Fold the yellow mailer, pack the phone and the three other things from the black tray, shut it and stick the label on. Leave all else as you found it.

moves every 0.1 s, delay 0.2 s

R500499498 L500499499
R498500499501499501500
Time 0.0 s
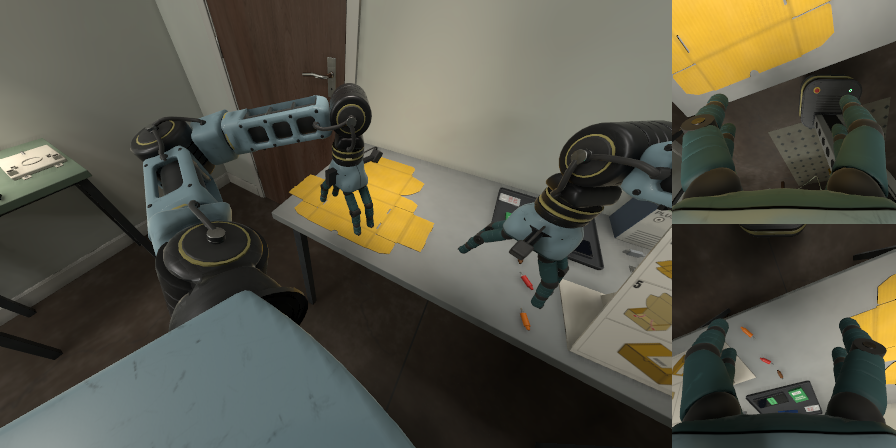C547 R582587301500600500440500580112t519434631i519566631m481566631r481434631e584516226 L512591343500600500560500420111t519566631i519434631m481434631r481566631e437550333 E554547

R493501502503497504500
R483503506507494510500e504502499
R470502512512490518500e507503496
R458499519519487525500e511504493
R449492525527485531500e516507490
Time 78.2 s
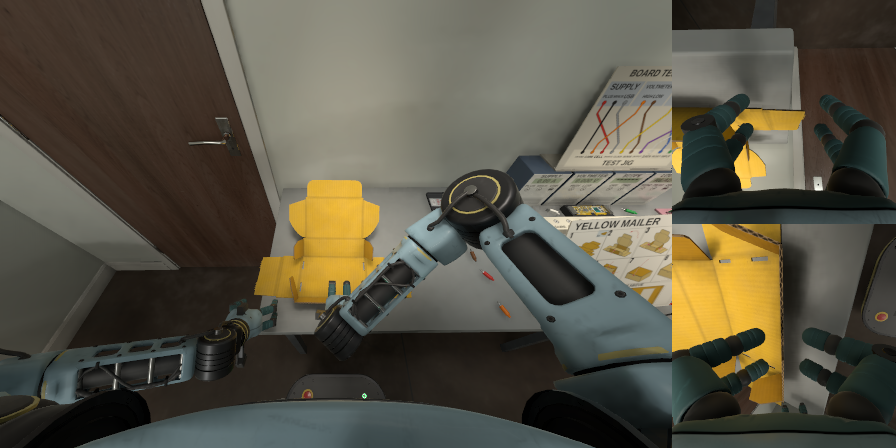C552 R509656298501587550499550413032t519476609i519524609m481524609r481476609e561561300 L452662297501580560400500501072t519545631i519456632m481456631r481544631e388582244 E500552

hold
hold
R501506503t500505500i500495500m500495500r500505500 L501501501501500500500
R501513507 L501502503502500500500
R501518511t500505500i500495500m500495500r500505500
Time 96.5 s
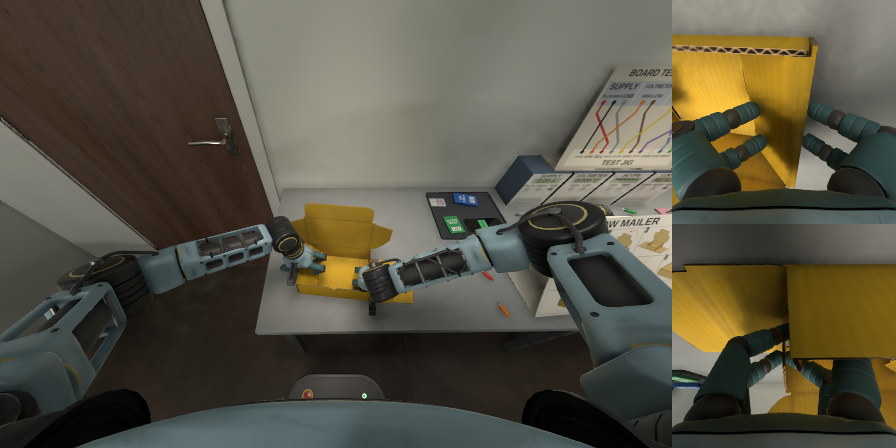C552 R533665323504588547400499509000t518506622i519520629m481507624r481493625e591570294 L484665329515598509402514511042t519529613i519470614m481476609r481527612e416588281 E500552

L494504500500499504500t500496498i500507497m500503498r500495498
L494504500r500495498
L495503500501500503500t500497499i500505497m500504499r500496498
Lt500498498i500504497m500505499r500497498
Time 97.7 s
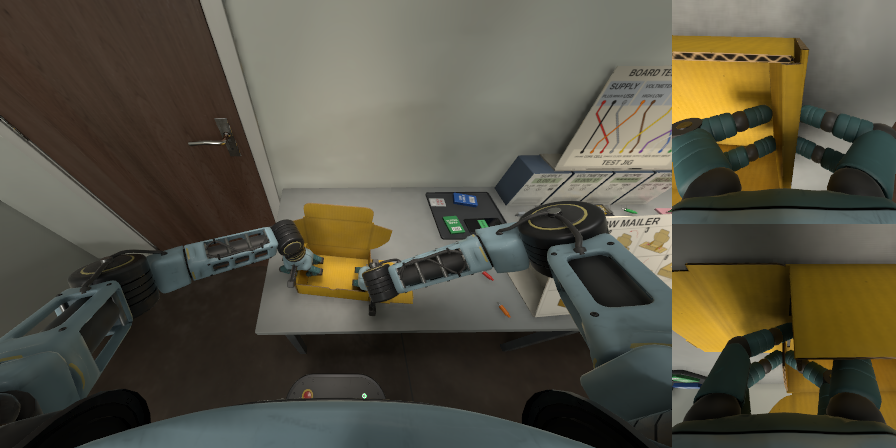C552 R533665323504588547400499509000t518507622i519520629m481507624r481493625e591570294 L481667329508599509401507510018t519518607i519484606m481487607r481515606e418588282 E500552

Lt500496498i500505498m500509495r500494497
Lt500495498i500505498m500509495r500493497
Lt500496498i500504499m500509494r500493497
Lt500496498i500504499m500509494r500492496
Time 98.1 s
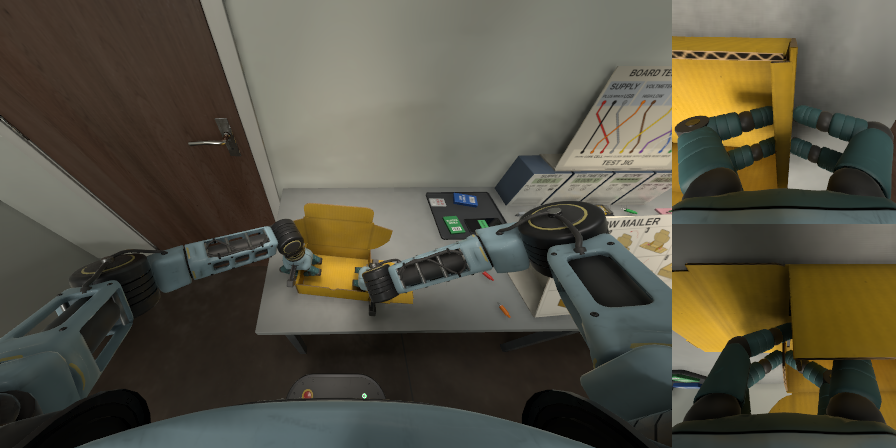C552 R533665322504588547400499510000t518507622i519520629m481507624r481493625e592570294 L481667329508599508401507510008t519514606i519489604m481491607r481512605e418588282 E500552

Lm500510492
Li500504498m500511492r500491495
Lt500497498i500504497m500511491r500491494
Lt500498499i500502499m500506496r500495497
L500498499t500500499i500499500m500499500r500500499
L500498501504500500500t500501500r500501500
L500497503510499501500i500499500
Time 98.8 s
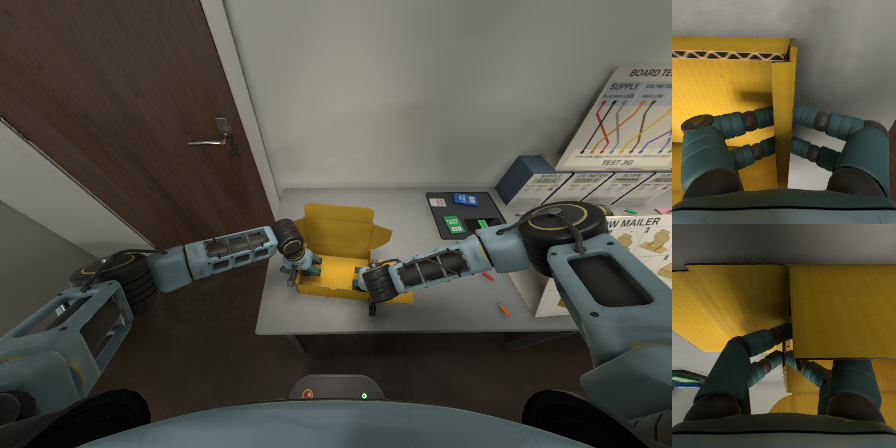C552 R533665322504588547400499510000t518507622i519520629m481507624r481493625e592570294 L481667329508599508401507510005t519513606i519491605m481491608r481512606e418588282 E500552

L500497505515499502500m500500499e493498498
L501496506518499502500
L501497507520500502500
L501497507520500502500m500502498
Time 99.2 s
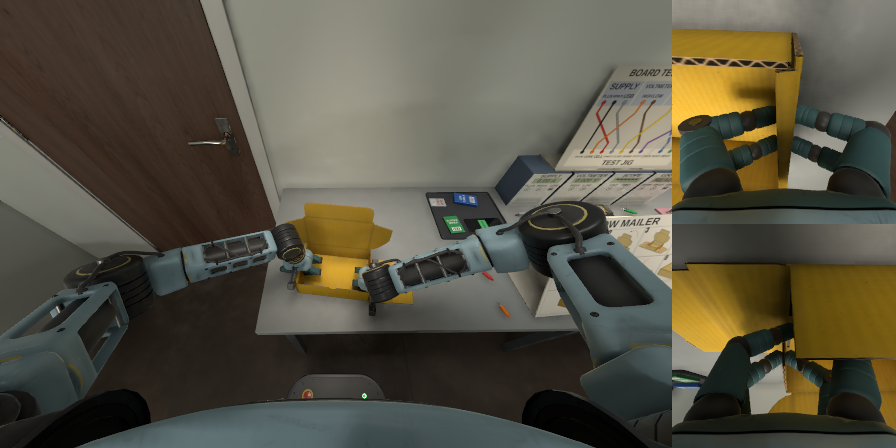C552 R533664323504588547400499510000t518507622i519520629m481507624r481493625e592570294 L481666332506597525401503510008t519514606i519489605m481489609r481513607e416588281 E500552

L501497507520500502500i500501499
L501497507520500502500m500503498
L501498507520500501500r500499499
L501498507520500501500m500503498
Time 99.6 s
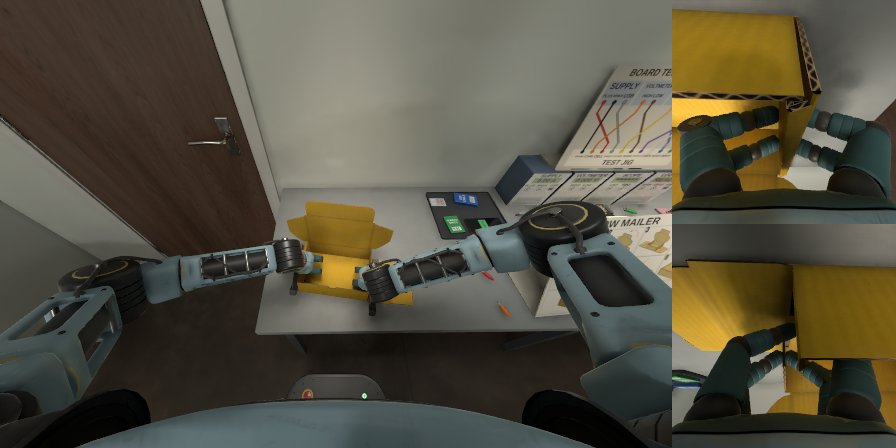C552 R533664323504588547400499510000t518507622i519520630m481507624r481493625e592570294 L481665334503590544401499511008t519514606i519489605m481489608r481513607e415589279 E500552

L501500505517500501500
L501504502m500503498
L501507501
L500510500t500499499m500503498
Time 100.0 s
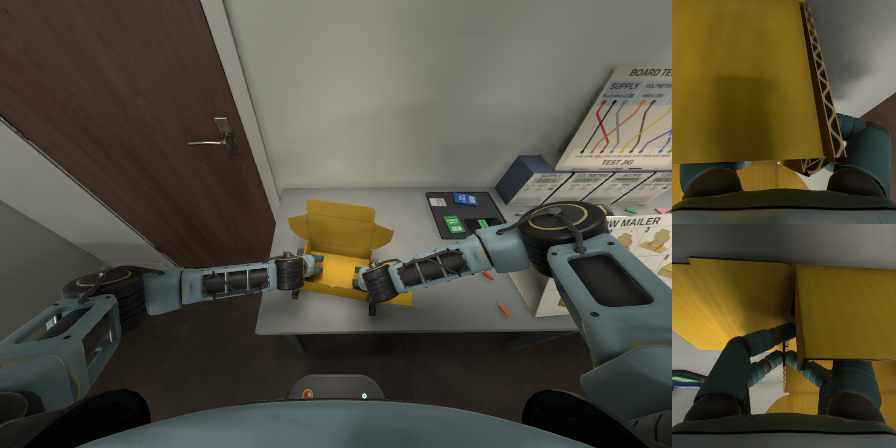C552 R533664323504588547400499510000t518507622i519520630m481507624r481493625e592570294 L481665337502579561401495510008t519514606i519489604m481490608r481513606e415592276 E500552

L500510499r500499499
L500507499500500500500
L500505499
Lr500498499
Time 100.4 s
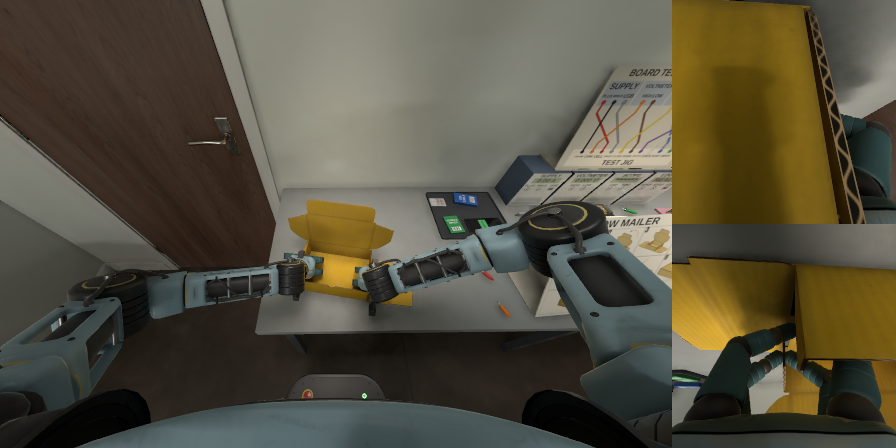C552 R533665323504588547400499510000t518507622i519520630m481507624r481493625e591570294 L481667337502579562401495510008t519514606i519490604m481491607r481513606e415593276 E500552

hold
Lm500501500
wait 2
L500505499t500502503i500501505m500498503r500502503
L500506500m500498502r500503503
L500507500t500502502
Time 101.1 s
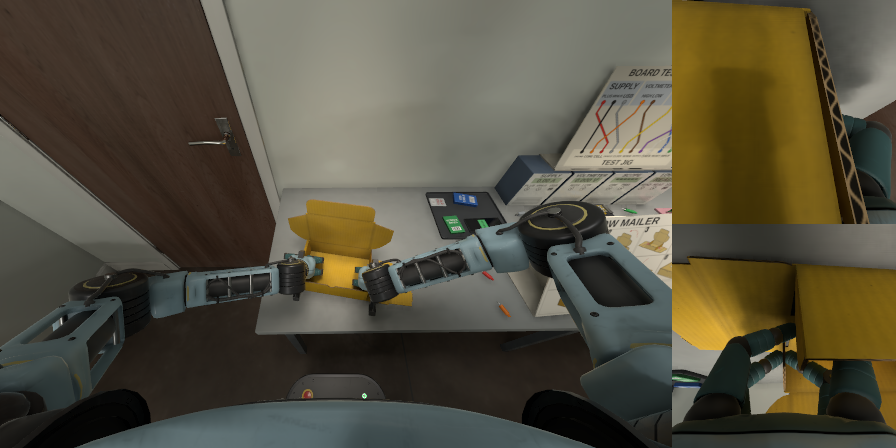C552 R533665323504588547400499510000t518507622i519520630m481507624r481493625e591570294 L481667337502579561401495510008t519514606i519490604m481491607r481514606e416593277 E500552

L499507500t500499500i500499501m500501500r500499500
L498507500t500497498i500501497m500504497r500495497
L498507500i500502497r500494497
L498507500t500496498i500503497m500504498r500494497
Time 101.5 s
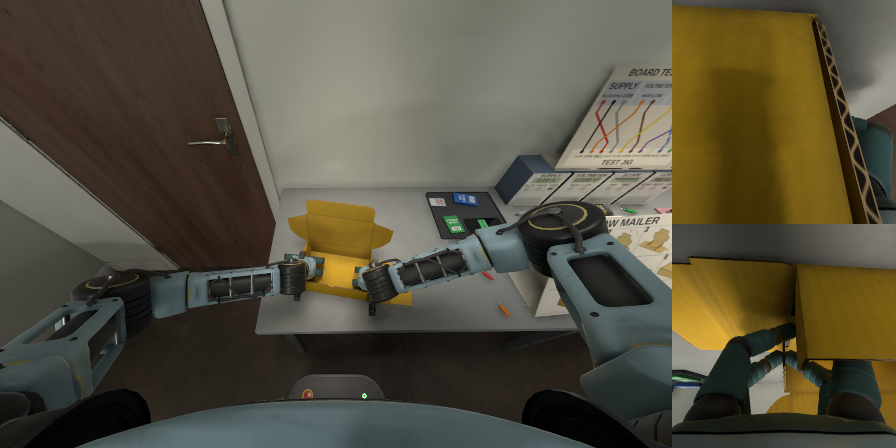C552 R533665323504588547400499510000t518507622i519520630m481507624r481493625e591570294 L482668337501579561401494510010t519516609i519490608m481490608r481516609e416594277 E500552

L498508500502501499500
hold
L498508500i500502499
hold
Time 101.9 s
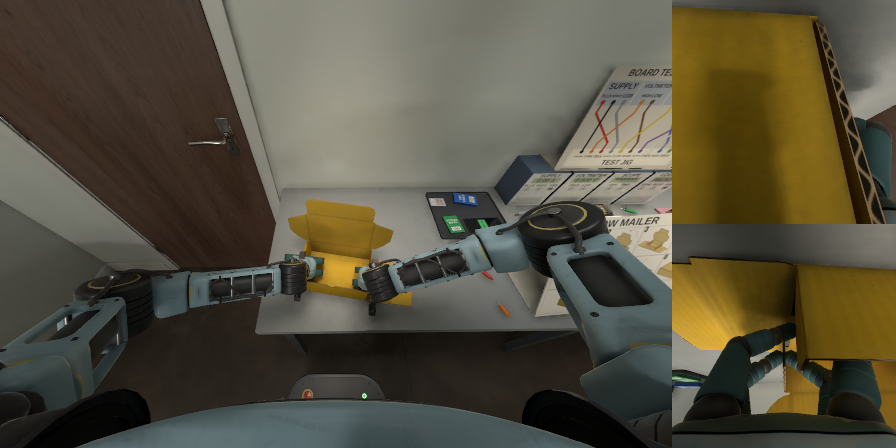C552 R533665323504588547400499510000t518507622i519520630m481507624r481493625e591570295 L481668337500580561401494509008t519515608i519490607m481491608r481515608e416594277 E500552

L498508500
L498509500
hold
hold
L498508500
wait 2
L499502500502501501500t500499499i500501499m500501499r500498499
L498503500503502502500t500500499i500500499m500500499r500500499
L498502501504503502500t500502500i500498500m500498500r500502500
L498501501504503502500t500504500i500496500m500496500r500504500
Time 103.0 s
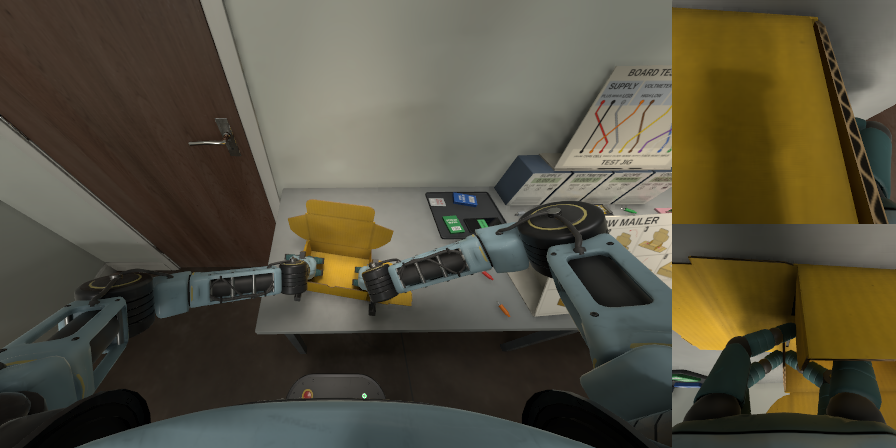C552 R533665323504588547400499510000t518507622i519520629m481507624r481493624e591570294 L481668337499580561401492509009t519516608i519490607m481491607r481515608e417594277 E500552

Lt500504500i500496500m500495500r500504500
Lt500502500
L498501500502501500500i500498500m500498500r500501500
L498502500t500499500i500498500r500499500
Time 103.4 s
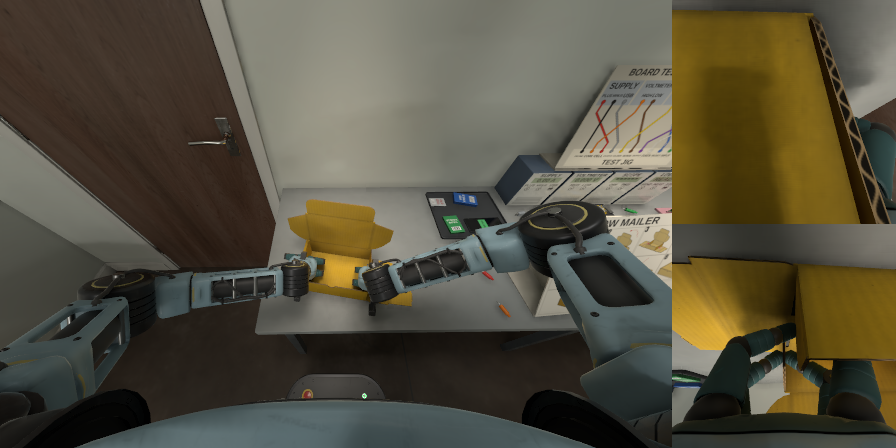C552 R533664323504588547400499510000t518507622i519520630m481507624r481493624e591570294 L481667337498578563401489511017t519520608i519486607m481487607r481519608e417594277 E500552

hold
hold
hold
hold
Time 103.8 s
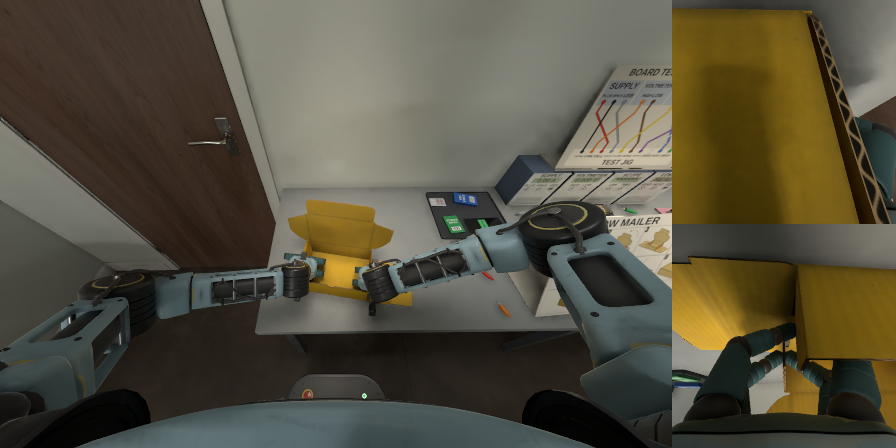C552 R533664323504588547400499510000t518507622i519520630m481507624r481493624e591570294 L481667337498577563401489511018t519519608i519484607m481486607r481519608e417594277 E500552

L498505500i500501501
L498507500
L498508500
L498508500i500501500
Li500501500
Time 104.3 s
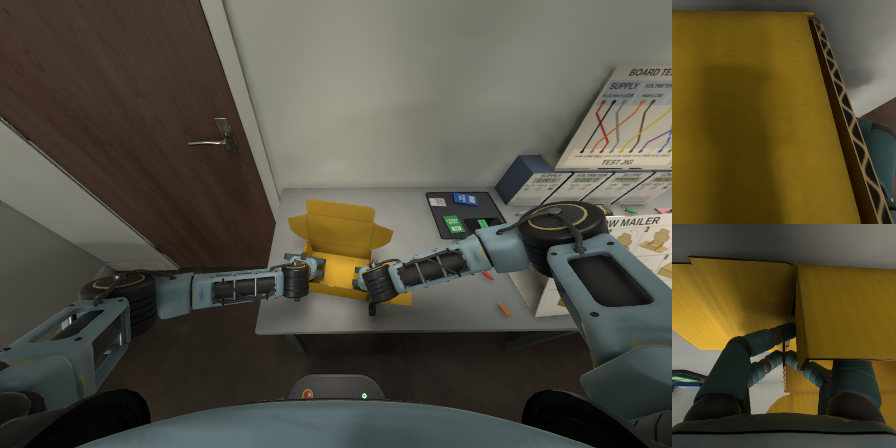C552 R533665323504588547400499510000t518507622i519520630m481507624r481493624e591570294 L481668337498577563401489511018t519519608i519484607m481486607r481518608e418594277 E500552

L497509500
hold
hold
hold
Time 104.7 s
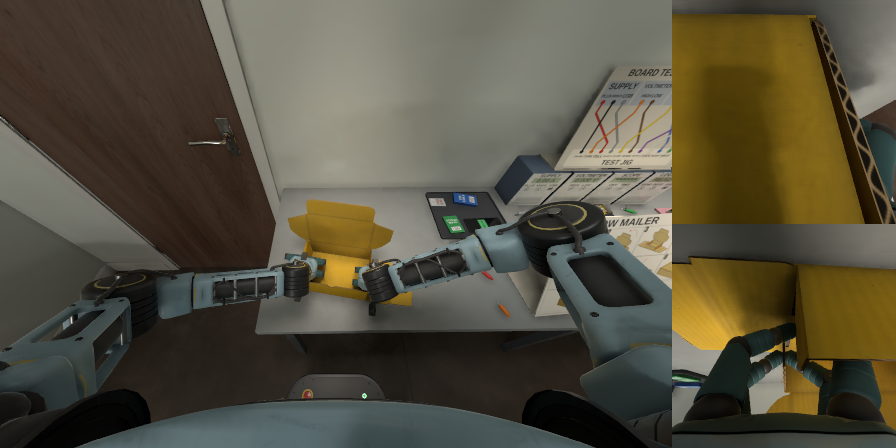C552 R533665323504588547400499510000t518507622i519520630m481507624r481493624e591570295 L482668338498578563401489511017t519519608i519485606m481486607r481518608e418594277 E500552

hold
L497509500i500500502
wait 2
Lt500496501i500497504m500503502r500501501
Li500497503
Lt500496501m500504502
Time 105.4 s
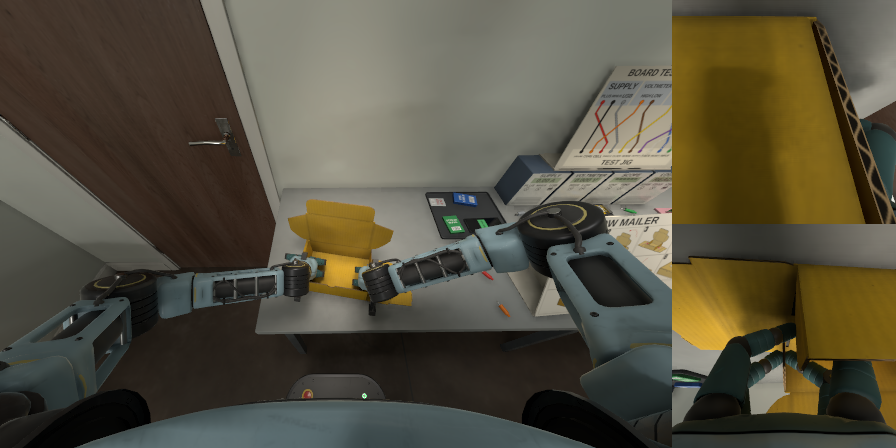C552 R533665323504588547400499510000t518507622i519520630m481507624r481493624e591570295 L482668338499578562401489511015t519517609i519486606m481487608r481519609e418594277 E500552

Lt500501500m500504501
L497510501m500505500
Lt500498499i500499502m500501499r500498499
L497511501t500495498i500501501m500503497r500495498
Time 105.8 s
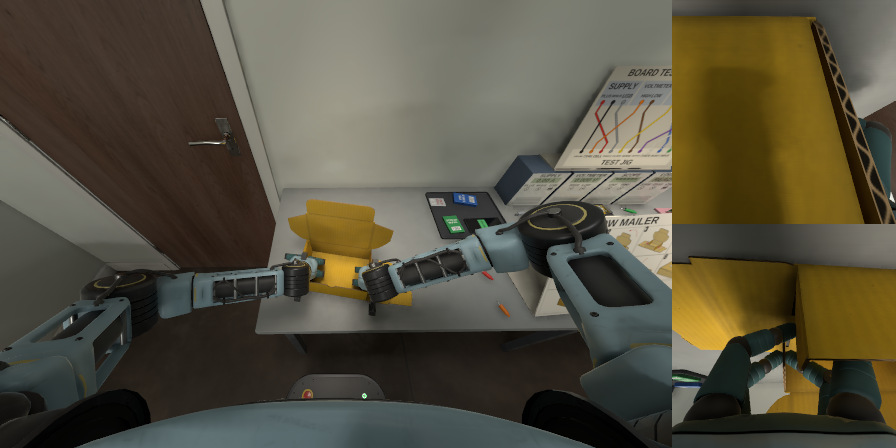C552 R533665323504588547400499510000t518507622i519520630m481507624r481493624e591570295 L482668338499578562401489511015t519517609i519486606m481491610r481519609e418594278 E500552

Lt500494497i500504499m500505495r500493496
hold
Lt500495497i500503500
Lr500495497
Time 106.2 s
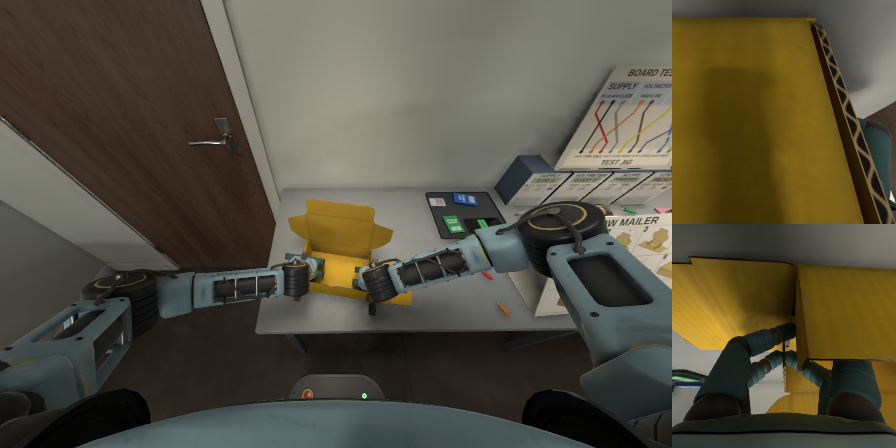C552 R533665323504588547400499510000t518507622i519520630m481507624r481493624e591570295 L481669338498579562401488511009t519515608i519489605m481492608r481517608e418595278 E500552

L498510500
hold
L498511500
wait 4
L498509502503502497500t500493495i500504498m500508494r500491494
L498506504503503495500t500490493i500509495m500512490r500486490
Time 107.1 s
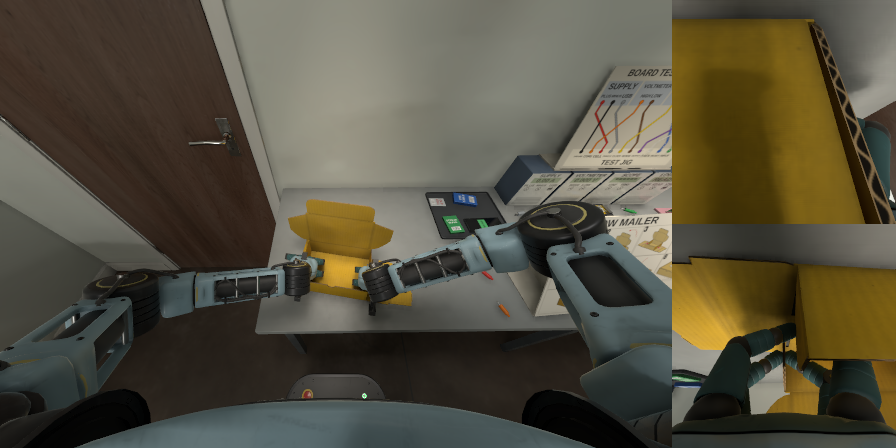C552 R533665323504588547400499510000t518507622i519520630m481507624r481493624e591570295 L481669338497579562401488511009t519515608i519490605m481492608r481516608e418595278 E500552

L498504506503504494500t500489492i500510494m500513489r500485489
L498502508503505492500
L498500509502506492500i500505496
L499499507502506491500i500505497
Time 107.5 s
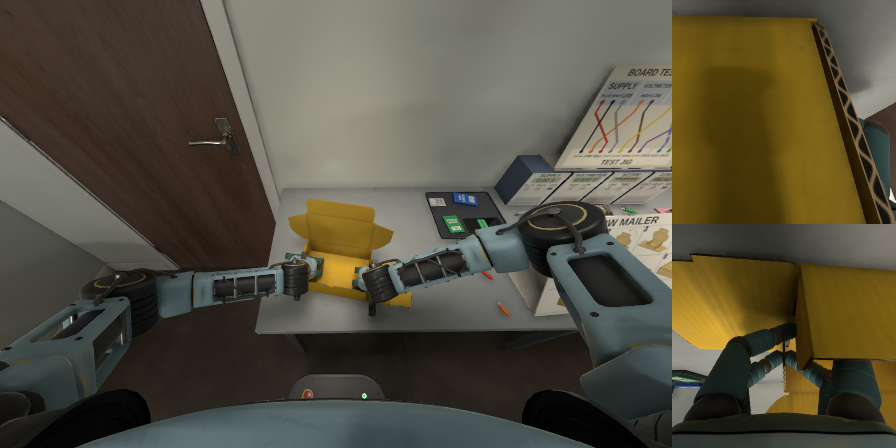C552 R533664323504588547400499510000t518507622i519520630m481507624r481493624e591570295 L481669339500578562401490512003t519514608i519495603m481495606r481515607e417594278 E500552

L499498505
hold
hold
L500499500
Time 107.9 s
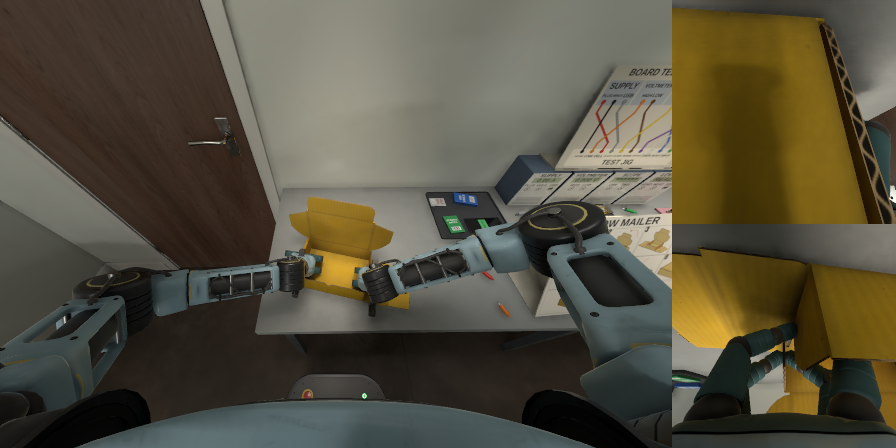C552 R533664322504588547400499510000t518508622i519520630m481507624r481493624e591570294 L481668340504578562401493515003t519515608i519495603m481495607r481514608e416593277 E500552

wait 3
L500501500t500490494i500501499m500509492r500489492
L500504500t500491495i500499500m500507494r500491494
L500507500t500492496i500498501m500506495r500493495
L500509500t500493496m500505496r500494496
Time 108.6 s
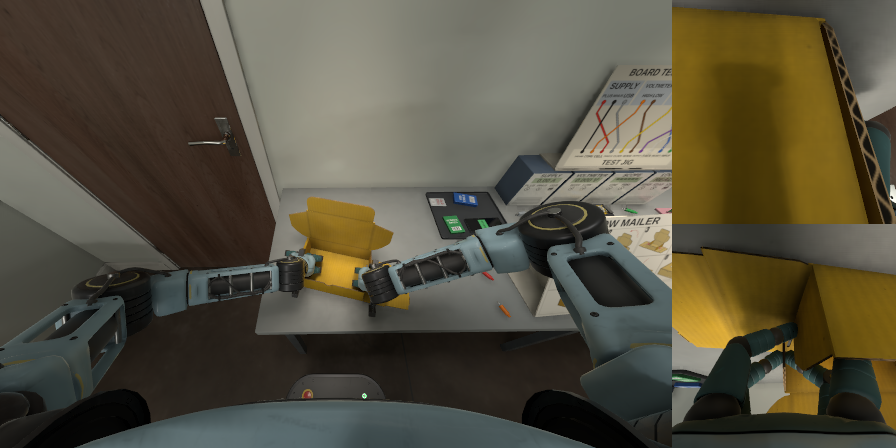C552 R533664322504588547400499510000t518508622i519520630m481507624r481493624e591570294 L481668340504578562401493515003t519515609i519495603m481495607r481514608e416593277 E500552

L500511500i500498501m500504496r500495496
L500510500t500494497i500498502m500503497
L500509500i500497502r500495497
Lm500503498
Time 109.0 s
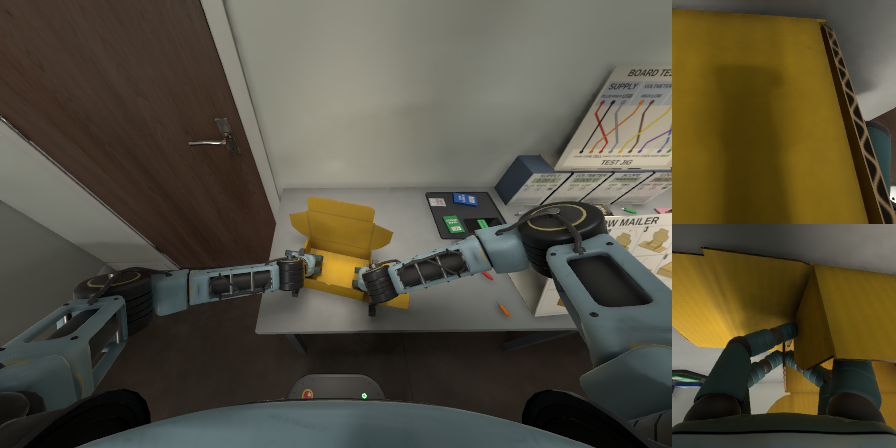C552 R533665323504588547400499510000t518508622i519520630m481507624r481493624e591570295 L481669341504579561401493515006t519516609i519493604m481494607r481515608e416593278 E500552

Lt500494497m500502498r500496497
L500508500
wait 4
Lt500497499m500501499r500498499
Lt500499500m500500499r500499500
Lt500502500i500498500m500498500r500502500
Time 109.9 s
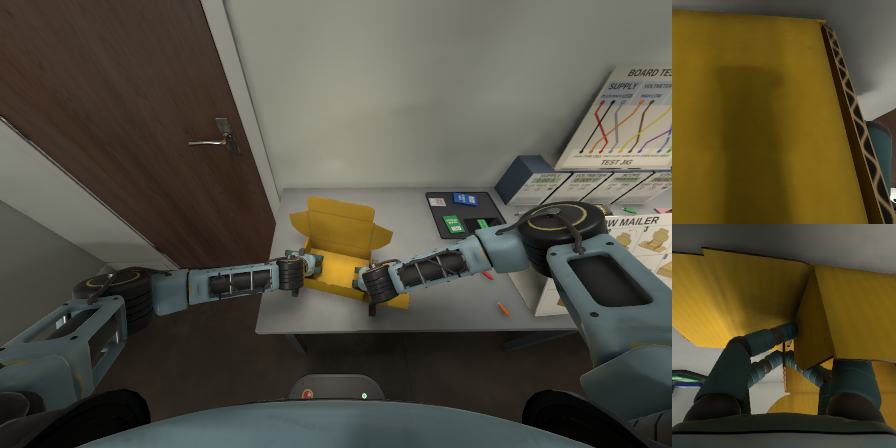C552 R533665323504588547400499510000t518508622i519520630m481507624r481493624e591570295 L481669341505579561401494516008t519516609i519491606m481494607r481516608e416593278 E500552

Lt500504500i500495500m500496500r500504500
Lt500504499m500496500
Lr500503499
Li500497501m500498500
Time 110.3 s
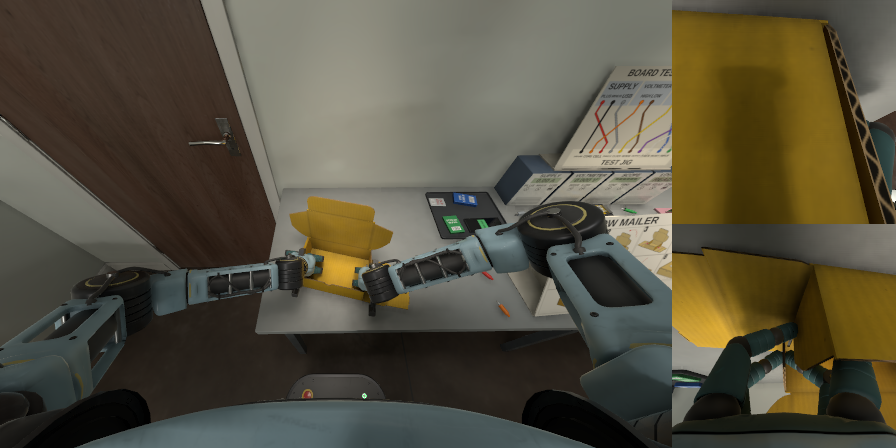C552 R533665323504588547400499510000t518508622i519520630m481507624r481493624e591570295 L482669341507579561402496517016t519520609i519488605m481491607r481520608e416593278 E500552

Lt500498500r500499500
L497506501i500498501r500498500
L497502501i500498501
L497500502504502498500i500498501r500498500
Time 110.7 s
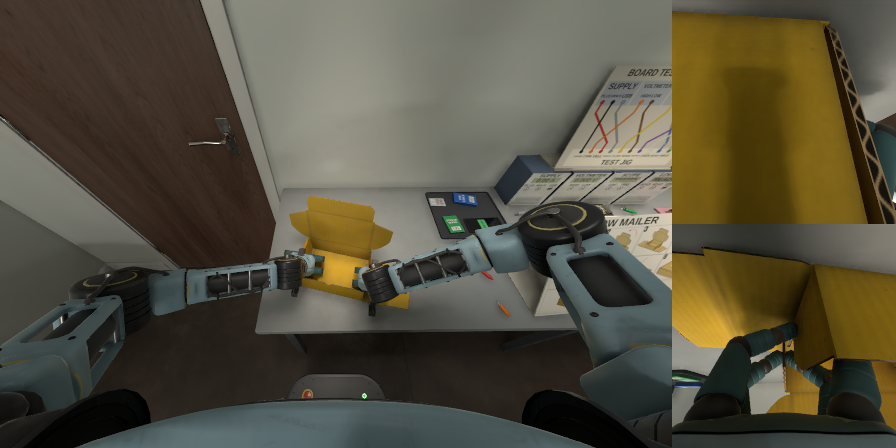C552 R533665323504588547400499510000t518508622i519520630m481507624r481493624e591570295 L482669341508579560402496517017t519520609i519486605m481489607r481520608e415593278 E500552

L498499505504504497500
L497498508504506497500
L497498510503507497500i500501500
L498498509502507498500r500498499
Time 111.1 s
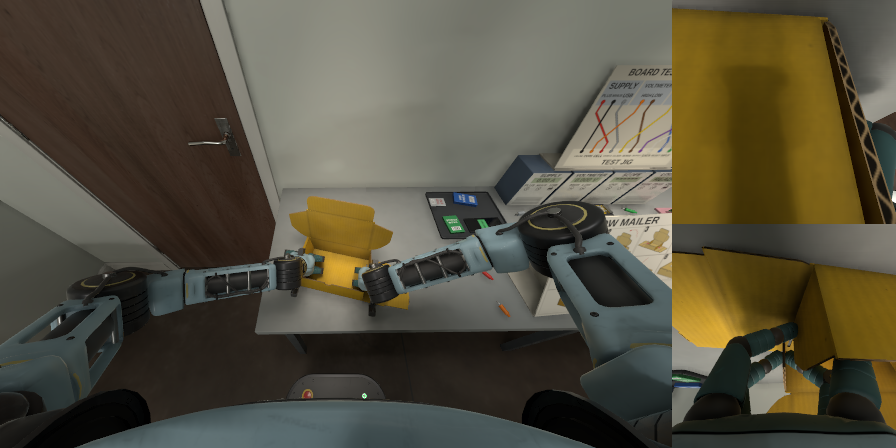C552 R533664323504588547400499510000t518508622i519520630m481507624r481493624e591570294 L482668341510578562402497520019t519520609i519484606m481489607r481520609e414592277 E500552

L499499507
Lr500497499
L499500502i500502499
Lt500498499r500497498
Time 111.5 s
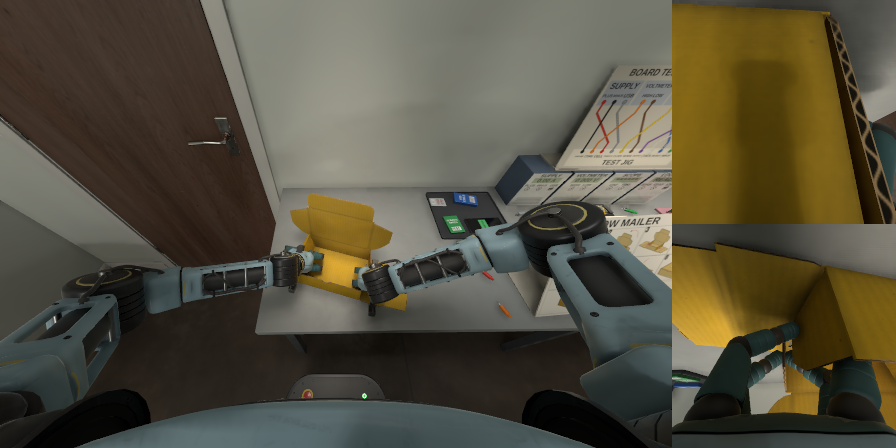C552 R533664322504588547400499510000t518508621i519521630m481507624r481493624e591570294 L482668344513577562403497524019t519520609i519485606m481489607r481520609e414591277 E500552

Lr500496498
Li500502499
hold
Lt500499500i500498503m500503502r500499500
L499499499r500500501
L498498498m500503502
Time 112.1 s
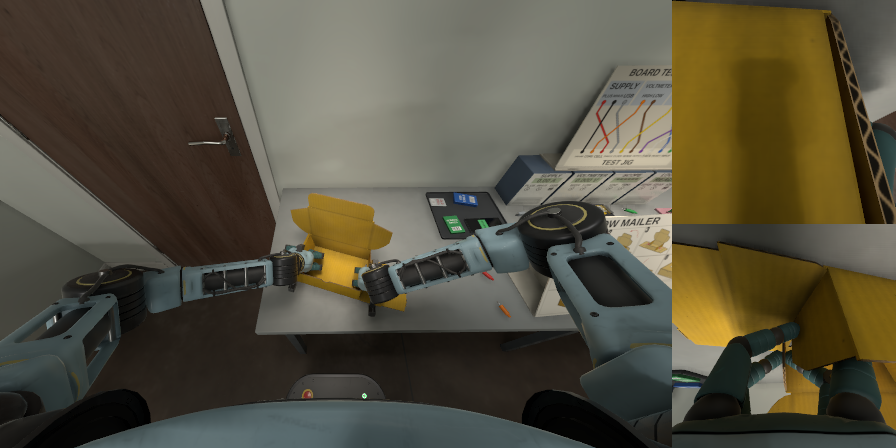C552 R533664322504588547400499510000t518508621i519521630m481507624r481493624e591570294 L482668344513577563403497524019t519520609i519485607m481490608r481520609e414591277 E500552

L498497497t500497498i500502499m500501498r500496497
L498496497t500494496i500506496m500504495r500491494
Lt500492495i500510494m500507493r500488492
Li500508495
Li500505498m500506497
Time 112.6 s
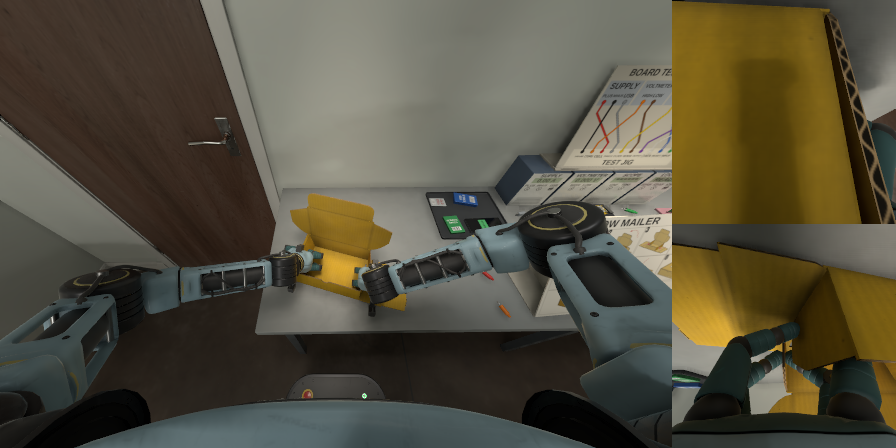C552 R533664322504588547400499510000t518508621i519521630m481507624r481493624e591570294 L482667343513577563403497524016t519519609i519487607m481492607r481519609e414591277 E500552

Li500501500m500504498
Li500500501
hold
hold
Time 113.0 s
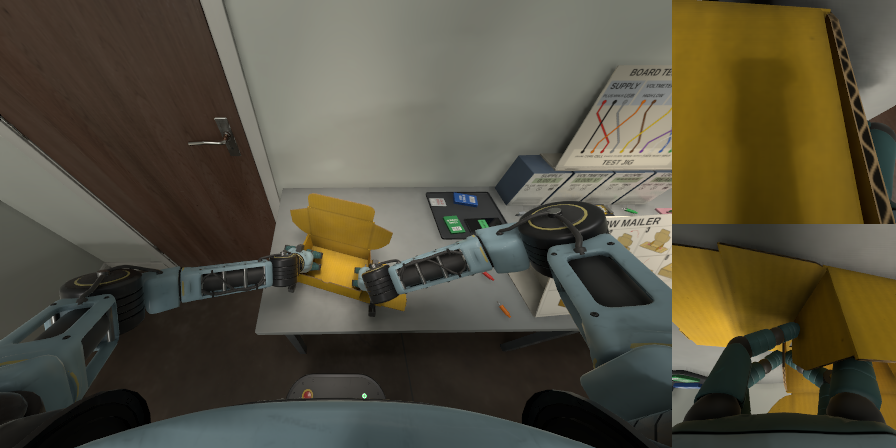C552 R533664322504588547400499510000t519508621i519521630m481507624r481493624e592570294 L482667343512577563403496523012t519519609i519491606m481494606r481518609e414591277 E500552

L500500499500500500500
hold
Li500502498r500490493
L501499499
hold
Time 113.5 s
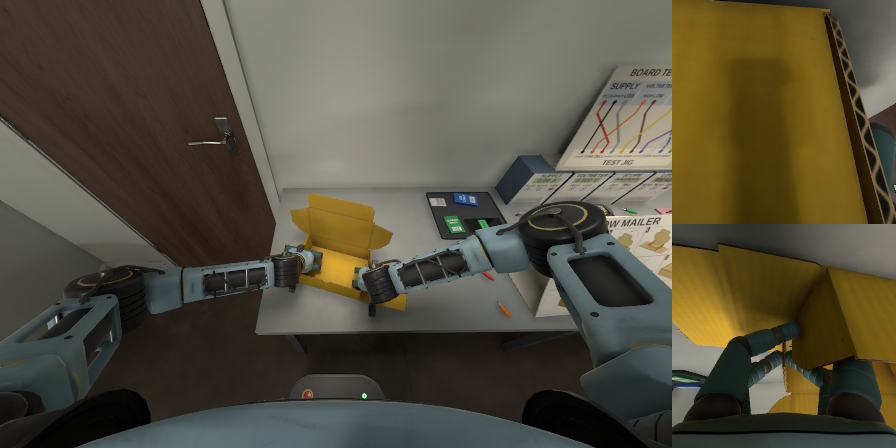C552 R533664322504588547400499510000t519508621i519521630m481507624r481493624e592570294 L481667343510577564402495521010t519518609i519491606m481494606r481517609e415592277 E500552

L500500499500500500500
hold
Lt500494496m500502499
L501499499
hold
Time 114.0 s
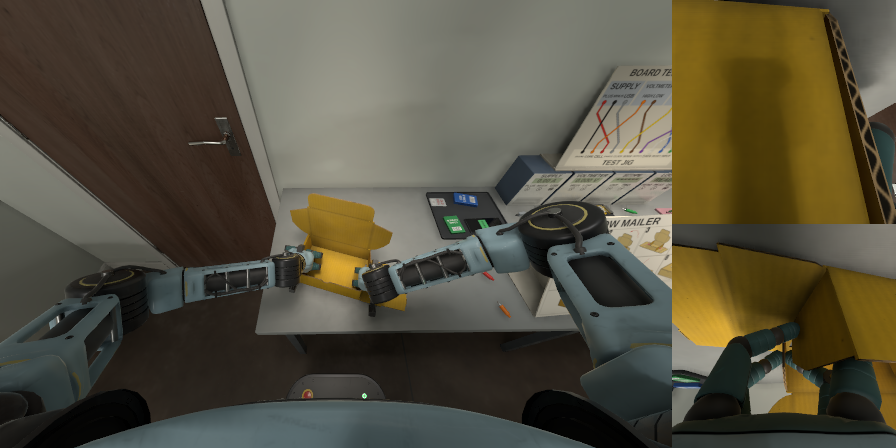C552 R533664322504588547400499510000t519508621i519521630m481507624r481493624e592570294 L481667343508577564402494520008t519517608i519492604m481494606r481516608e415592277 E500552

Lt500497498m500501499r500495496
Lt500499500m500501500r500499499
Lt500502500i500498500m500498500r500502500
Lt500504500i500496500m500496500r500504500
Lt500504499i500495500m500495500r500504499
